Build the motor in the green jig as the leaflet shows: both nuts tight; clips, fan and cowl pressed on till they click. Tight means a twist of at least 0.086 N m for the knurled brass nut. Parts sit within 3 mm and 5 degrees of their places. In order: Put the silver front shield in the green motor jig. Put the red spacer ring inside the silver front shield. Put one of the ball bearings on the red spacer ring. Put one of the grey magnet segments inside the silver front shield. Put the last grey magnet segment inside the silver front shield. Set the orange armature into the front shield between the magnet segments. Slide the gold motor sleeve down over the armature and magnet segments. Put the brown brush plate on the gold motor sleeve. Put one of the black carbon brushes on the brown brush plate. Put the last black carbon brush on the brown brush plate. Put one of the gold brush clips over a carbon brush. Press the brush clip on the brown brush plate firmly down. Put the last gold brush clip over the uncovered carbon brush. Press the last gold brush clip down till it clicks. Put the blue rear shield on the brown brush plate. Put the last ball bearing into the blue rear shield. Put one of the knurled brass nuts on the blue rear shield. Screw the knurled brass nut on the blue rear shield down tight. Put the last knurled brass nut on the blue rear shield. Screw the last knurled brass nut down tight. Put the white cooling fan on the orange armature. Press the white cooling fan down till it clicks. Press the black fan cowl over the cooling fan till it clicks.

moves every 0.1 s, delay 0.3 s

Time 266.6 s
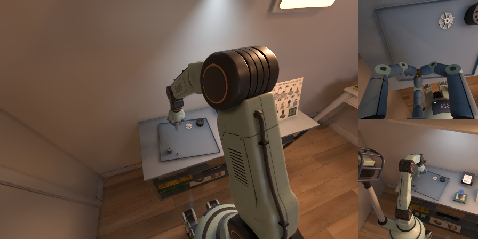C548 R498644367500600500590500456009t500488631i511506631m489506631e526530304

R554493506
R555496507500499499500
R554498506500498499500
R555499506
R555500506500499499500
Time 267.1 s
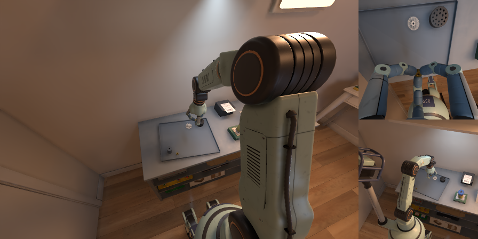C548 R526637371499600500591501458009t500488631i511506631m489506631e539525300

R555500506500499499500
R555500507500499499500
R555500506500499499500
R555500506500498499500
R554501506
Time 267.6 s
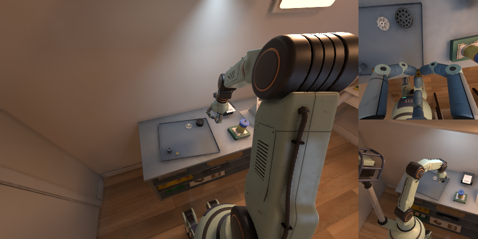C548 R557636375499600500592501460009t500488631i511506631m489506631e549525302

R554500507500499499500
R555500506500499499500
R555501506
R554504506500499500500
R550508506
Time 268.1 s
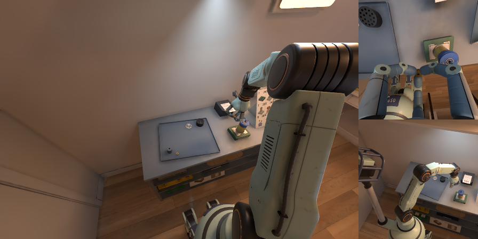C548 R586636379500600500593500462009t500488631i511506631m489506631e561529307

R533515504500499499500
R514519501
R503513500i490496493m509496494
hold
R500500500
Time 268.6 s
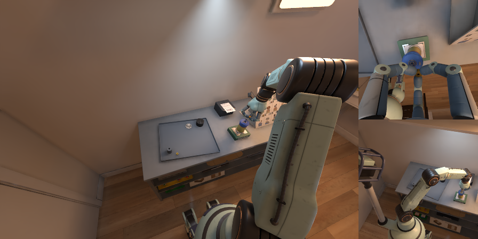C548 R609641381499600499593500464009t500488631i511506631m489506631e574538313

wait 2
R499501501
R499503501
R499504500
R500505500
R500506500
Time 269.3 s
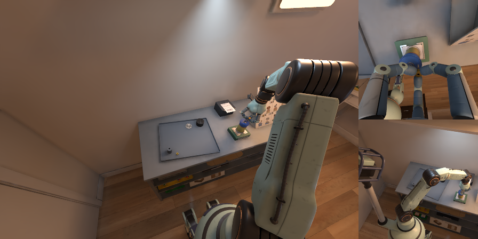C548 R610644382500600500593500464009t500488631i511506631m489506631e575539314

R500506500
R500507500
R500506500
R500504500
hold
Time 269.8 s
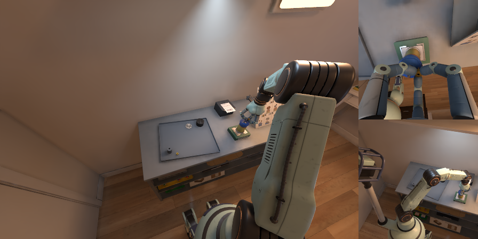C548 R610646382500600500593500464009t500488631i511506631m489506631e575540315

hold
R500501500500507500500
R500501500500517500500i490494493m510496493
R499500499501532500500
R499500500501546500500
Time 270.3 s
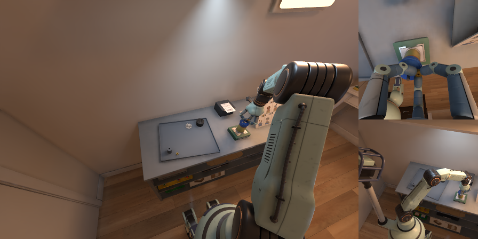C548 R610648382500600500593500463009t500488631i511506631m489506631e575541315

R500501500500552500500
R500501500500549500500i488496493m509494494
R500500500500531500500
hold
hold
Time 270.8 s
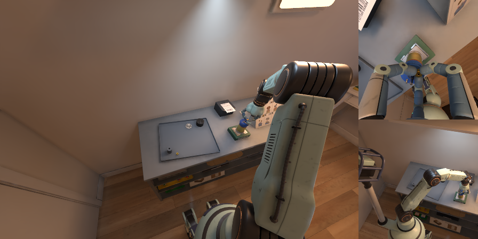C548 R610648382500600500544500410009t500488631i512505631m490507631e575541315

R499501499500500500500
hold
R500500500t500505497i491497495m507496496
R500499500500499500500t500502499i497499499m502499499
R500498500500496500500t500499500i501500500m499500500
R500498500500483500500t500498500i501501500m499501500
R500498500500469500500
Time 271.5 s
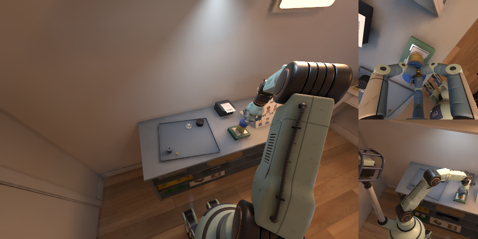C548 R610648382500600500527500404009t500488631i512506632m490507631e575541315

R500499500500456500500i500500499
R500500500500448500500m500500499
R500500500500446500500
R500500500500450500500
R500500500500469500500
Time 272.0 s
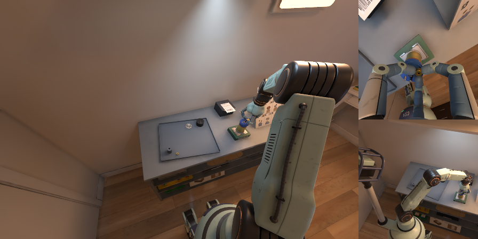C548 R610647382500600500572500431013t500485631i514507632m488508632e575540315

Ri499499499
hold
R500500500500500500500m501500499
hold
Rt500503501i501501501m499500501
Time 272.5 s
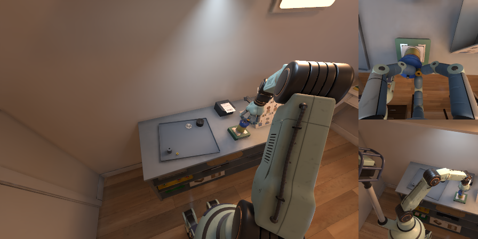C548 R610647382500600500598500482013t500485631i513507631m488508631e575540315

R500500500500501500500t500502500i496499499m503498499
R500500499500504500500t500506497i490495494m510494494
R500500499500517500500t500506495i489494492m511493492
R500500500500531500500t500506495i490495493
R500500500500544500500t500507496i489495493
R500500500500552500500t500507495i488495492m510494492
R500500500501554500500t500508494i487494491m511493491
R500500500501550500500
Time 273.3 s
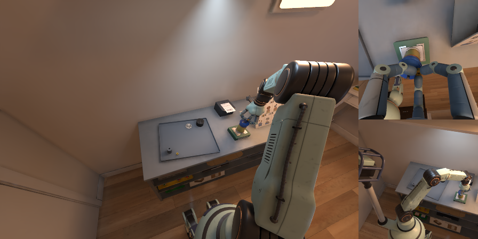C548 R610647382500600500591500459010t500487631i512506631m489506631e575540315

R500500500500532500500i488494491
Rt500508495m511494492
Rt500506496i491495494m509495494
R500500500500500500500t500505497i492496495m507496495
Rt500504497i493497495
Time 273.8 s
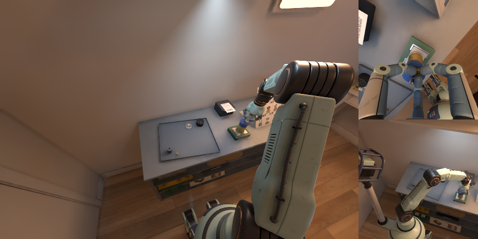C548 R610647382500600500528500404009t500487631i512506631m489506631e575540315

Rt500503498i495498497m505497497
R500500500500499500500t500501499i498499499m502499499
R500500500500496500500t500499500i501500500m499500500
R500501500500483500500t500499500i501501500m499501500
R500501500500469500500
R500500500500456500500
R500500500500449500500
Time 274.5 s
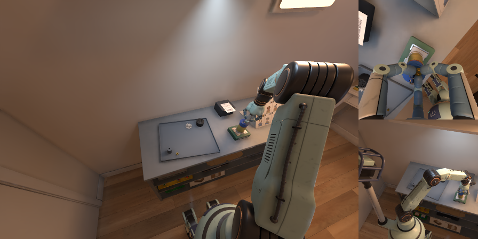C548 R610647382500600500532500405012t500486631i513506631m488507631e575540315

R500500500500446500500
R500500500500450500500i500499500
R500500500500468500500
Ri500499499
hold
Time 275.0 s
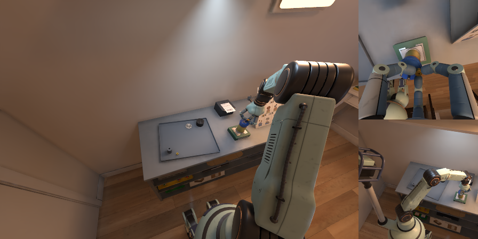C548 R610647382500600500593500465013t500486631i513507631m488507631e575540315

Rm501499499
Rt500502501i497499501m499501501
R501500500500501500500t500504498i494498497m506497496
R501500500500504500500t500509494i487494491m513493491
R500500500500517500500t500512491i484492486m517490486
R500500500500531500500t500508495i489494492m512493492
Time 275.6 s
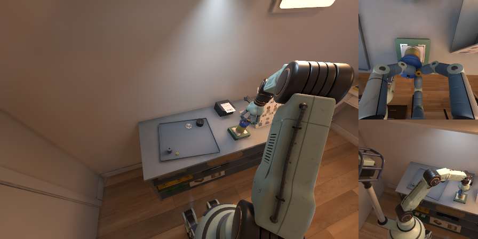C548 R610647382500600500598500482012t500486632i513506632m487507631e575540315

R500500500500543500500t500507496i490495493m510494493
R500500500500552500500t500508495i489495492m511493492
R500500500500554500500t500509494i488495491m512492491
R500500500500550500500
R500500500500531500500t500508494m511492491
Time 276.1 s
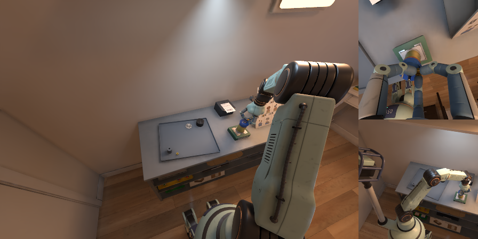C548 R610647382500600500576500435010t500487631i512505631m489507631e575540315

R500500500500511500500
Rt500506496i491496494m509494494
Rt500504497i493497495m506495495
Rt500503498i495498497m505496497
Rt500501499i498499499m502499499
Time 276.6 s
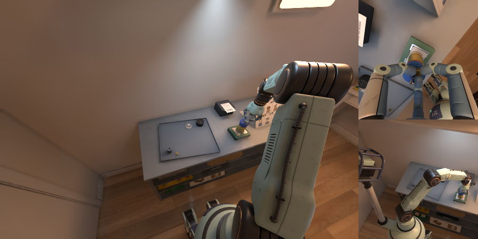C548 R610647382500600500527500404010t500487631i512505631m489507631e575541315

R500500500500496500500t500499500i501501500m499501500
R500501500500483500500t500499500
R500501500500469500500
R500500500500456500500
R500500500500449500500
R500500500500446500500
R500500500500449500500
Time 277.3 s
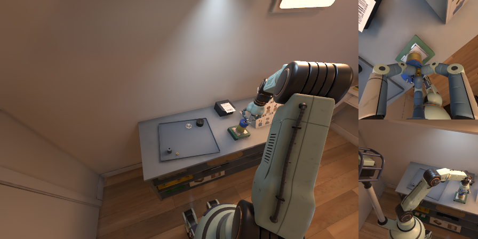C548 R610647382500600500557500418013t500486631i513507631m488508631e575541315

R500500500500469500500i500499500
R500500500500489500500
hold
Ri500499499
Rt500502501i497500501m498500501
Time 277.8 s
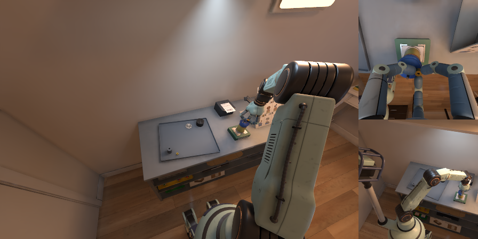C548 R610647382500600500598500482013t500486631i513506631m488508631e575540315

R500500500500501500500t500503499i495499498m504497498
R500500500500504500500t500506497i492497495m508495495
R500500499500517500500t500505497
R500500499500531500500t500505497i493496495m508496495
R500500500500544500500t500505496i491496494m508495494
R500500500500552500500t500506496i490496493m509495494
R500500500501554500500t500507495i489495492m510494493
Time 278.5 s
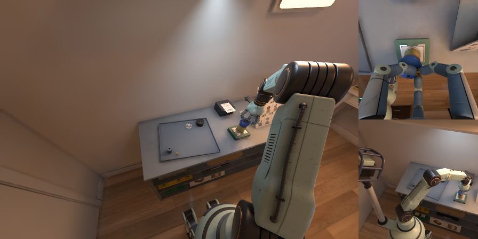C548 R610647382500600500596500471010t500488631i512506631m489507631e575540315

R500500500501550500500i488495492m511494492
R500500500500531500500t500508495i488494491
hold
R500500500500502500500t500506496i490496493m509495494
Rt500504497i492497495m506496496
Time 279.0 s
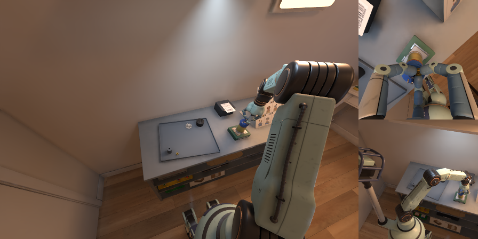C548 R610647382500600500537500407009t500488631i512505631m489507631e575540315

hold
Rt500503498i494498496m505497497
R500500499500499500500t500501499i498499499m502499499
R500500499500495500500t500499500i501501500m499501500
R500501500500483500500t500499500
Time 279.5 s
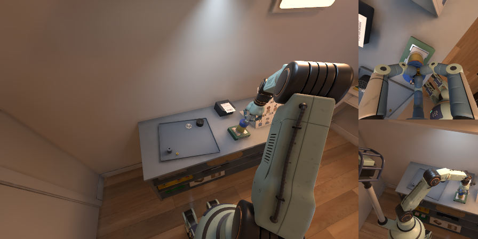C548 R610647382500600500527500404010t500488631i512505631m489507631e575540315

R500501500500469500500
R500500500500456500500
R500500500500449500500
R500500500500447500500
R500500500500450500500
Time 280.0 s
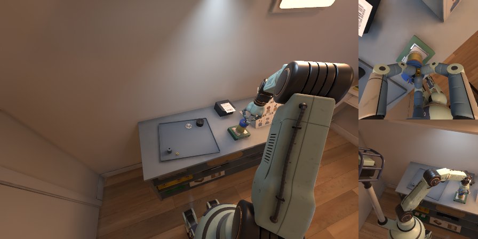C548 R610647382500600500550500414013t500486631i513506631m488508631e575540315

R500500500500469500500i500499500
hold
hold
hold
Rt500501500i497500500m502498500
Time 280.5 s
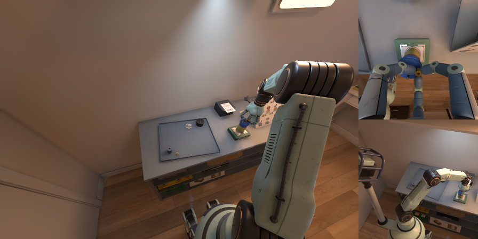C548 R610647382500600500598500481013t500486631i513506631m488508631e575540315

R500500500500504500500t500507496i490496494m509494494
R500500500500517500500t500512492i484492488m515491488
R500500500500531500500
R500500500500544500500t500507495i489495492m511494492
R500500500500552500500t500508495i488494491m511493491
R500500499500554500500i487494491m512493491
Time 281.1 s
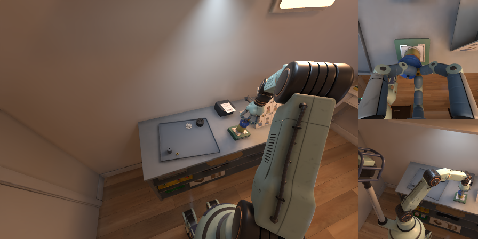C548 R610647382500600500596500471010t500488631i512505631m489507631e575540315

R500500499500551500500t500509494m512493490
R500500500500531500500t500508495i488494491m512493491
R500500500500511500500
Rt500506496i490495493m509495493
Rt500504497i493497495m507496495
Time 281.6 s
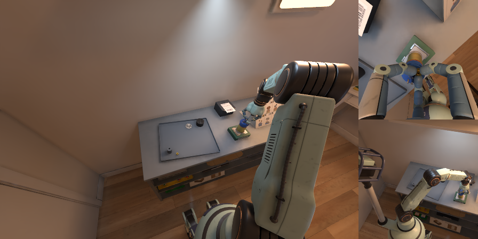C548 R610647382500600500536500407009t500488631i512505631m489507631e575541315

Rt500503498i494498496m505497496
R500500499500499500500t500501499i498499499m502499499
R500500500500496500500t500499500i501500500m499500500
R500500500500483500500t500499500i501501500m499501500
R500500500500469500500
R500500500500456500500
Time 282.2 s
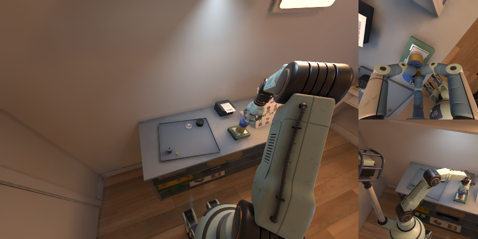C548 R610647382500600500527500404010t500487631i512505631m489507631e575541315

R500500500500448500500
R500500500500446500500
R500500500500451500500
R500500500500469500500
R500500500500489500500
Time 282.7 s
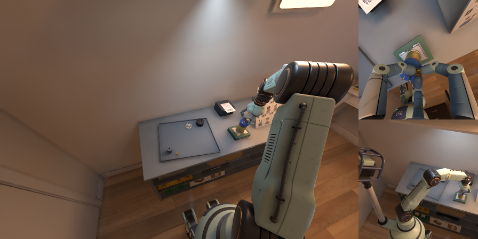C548 R610647382500600500579500439013t500486631i513506631m488508631e575540315

hold
Ri500499499
Rt500502501i497499501m498500501
R500501500500501500500t500503499i495499498m504497498
R500501500500504500500t500507496i490496494m509494494
R500500499500517500500t500507495i490495492m510494493
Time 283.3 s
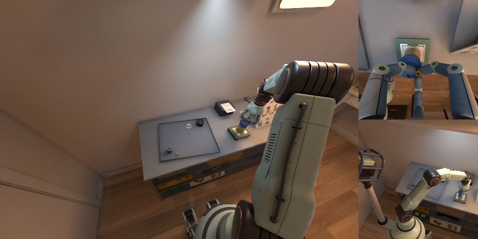C548 R610647382500600500598500482013t500486631i513506631m488508631e575540315

R500500499500531500500t500507495i490494493m510494493
R500500500500543500500
R500500500500552500500t500508495i489494492m510494493
R500500500500555500500t500509494i488494490m511493491
R500500500501550500500
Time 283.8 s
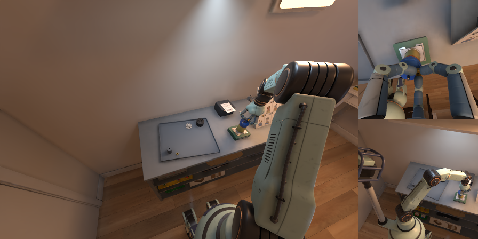C548 R610647382500600500587500451010t500488631i512505631m489507631e575540315

R500500499501530500500i488494491m511493492
R500500499500512500500t500508494
R500500500
Rt500506496i491495493m508495494
Rt500504497i493497495m506496496
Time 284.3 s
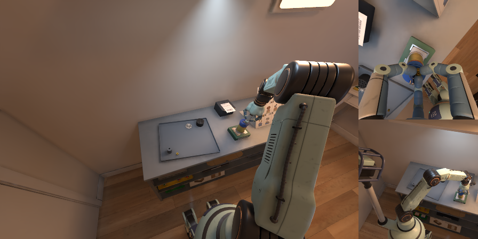C548 R610647382500600500527500404009t500488631i512505631m489507631e575540315

Rt500503498i494497496m504497497
R500500500500499500500t500501499i498499499m502499499
R500500500500495500500t500499500i501501500m499501500
R500500500500483500500t500499500
R500500500500469500500
R500501500500456500500
R500501500500449500500
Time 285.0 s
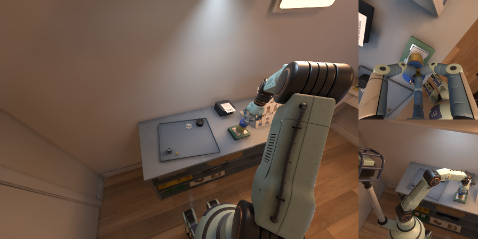C548 R610647382500600500530500404011t500486631i512505631m488507631e575540315

R500500500500446500500
R500500500500450500500
R500500500500469500500
Ri500499500
hold
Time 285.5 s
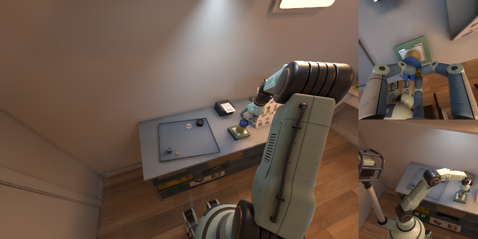C548 R610647382500600500590500456013t500486631i513506631m488508631e575540315

hold
R500500500500501500500t500501500i498500500m502499500
R500500500500504500500t500507496i490496494m509494494
R500500500500517500500t500512492i484492488m515491488
R500500500500531500500m515491488
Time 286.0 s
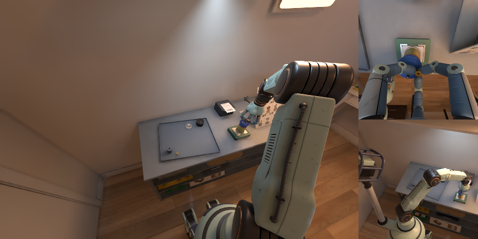C548 R610647382500600500598500482013t500486631i513506631m488508631e575540315

R500500500500544500500t500508495i489495492m511494492
R500500500500552500500i488494491m512493491
R500500499500553500500t500509494i487494490m513493490
R500500499500551500500
R500500500500532500500m512493491
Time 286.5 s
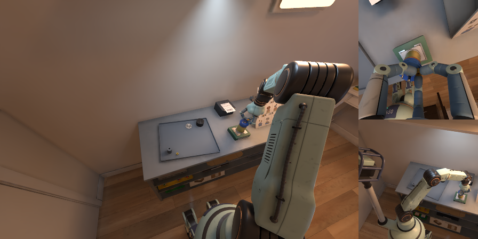C548 R610647382500600500576500435009t500488631i512505631m489507631e575541315

R500500500500511500500
Rt500507496i489495493m510494493
Rt500505497i492497495m507496495
Rt500503498i494497496m505497496
R500500499500499500500t500501499i498499499m502499499
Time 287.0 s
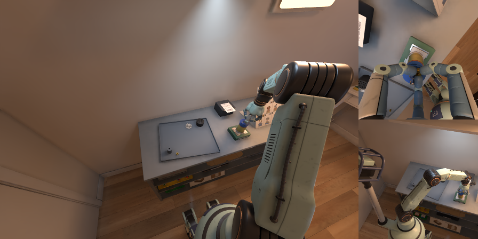C548 R610647382500600500527500404009t500488631i512505631m489507631e575541315

R500500499500495500500t500499500i501500500m499500500
R500500500500483500500t500499500i501501500m499501500
R500500500500469500500
R500500500500456500500
R500500500500448500500
R500500500500446500500
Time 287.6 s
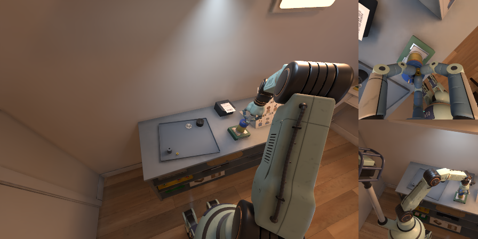C548 R610647382500600500543500410013t500486631i513506631m488507631e575541315

R500500500500450500500
R500500500500468500500t500501499
hold
hold
hold
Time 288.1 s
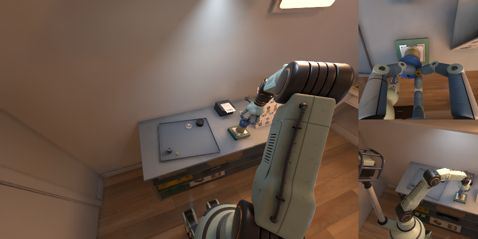C548 R610647382500600500597500478013t500486631i513507631m488508631e575540315

R500500500500501500500t500501500i497500499m502498499
R500500500500504500500t500506497i490495494m509494494
R500500500500517500500t500512493i484491488m515491488
R500500500500531500500t500509494i488493491m512493491
R500500500500544500500t500508495i489494492m511494492
R500500500500552500500i488493491m512493491
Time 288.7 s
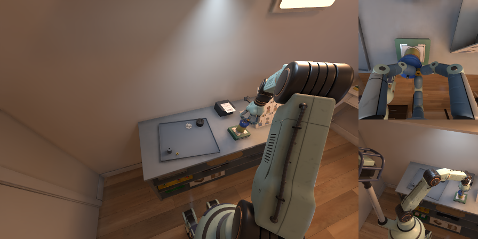C548 R610647382500600500598500480010t500487631i512506631m489507630e575540315

R500501500500554500500t500509494i487493490m513492490
R500501500500550500500
R500500500500532500500
Rm512493491
Rt500507495i490494492m510494492
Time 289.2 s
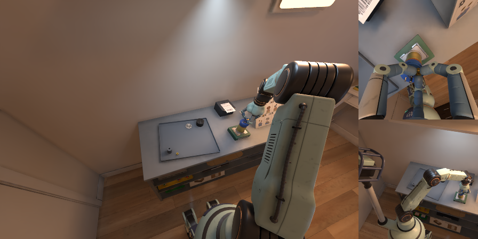C548 R610647382500600500553500415009t500487631i512506631m489507631e575541315

Rt500505497i492496495m507496495
Rt500504497i494497496m505497496
Rt500501499i498499499m502499499
R500501500500496500500t500499500i501500500m499500500
R500501500500483500500i501501500m499501500
R500501500500469500500
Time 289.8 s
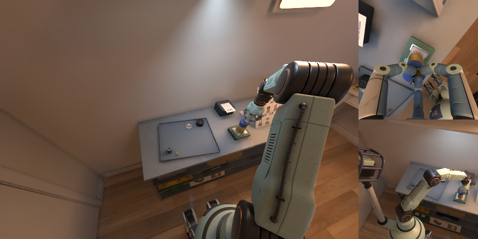C548 R610647382500600500527500404010t500487631i512506631m489507631e575541315

R500500500500456500500
R500500500500448500500
R500500500500445500500i500499500
R500500500500449500500
R500500500500469500500
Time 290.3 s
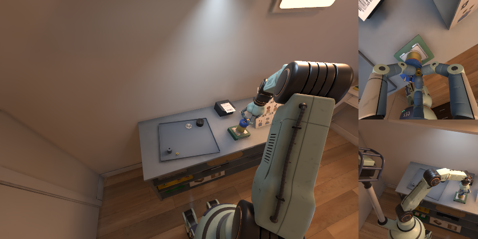C548 R610647382500600500572500430013t500486631i513507631m488508631e575541315

R500500500500489500500m501499500
Ri499499499
hold
Rt500502501i497499501m499500501
R500500500500501500500t500504498i494498497m506496496
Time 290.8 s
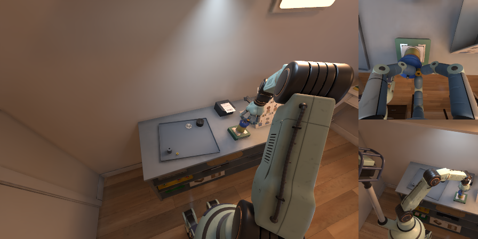C548 R610647382500600500598500482013t500486631i513507631m488508631e575540315

R500501500500504500500t500509494i487494491m513492490
R500501499500517500500t500512492i484491486m517490486
R500500499500531500500t500509494i487493490m514492490
R500500500500544500500m513492490
R500501500500551500500
R500501500501554500500t500508494i487494490m512493490
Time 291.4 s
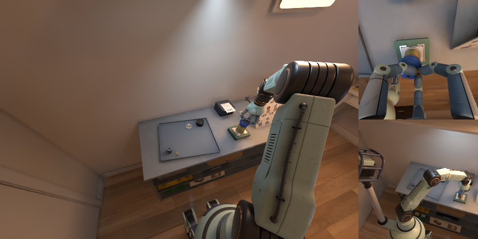C548 R610647382500600500594500465009t500488631i512506631m489507631e575540315

R500501500500550500500t500508495i488494491m511493492
R500500500500531500500
R500500500500511500500t500507495i488495491m510493492
Rt500506496i490496493m508495494
Rt500504497i493498495m506496496
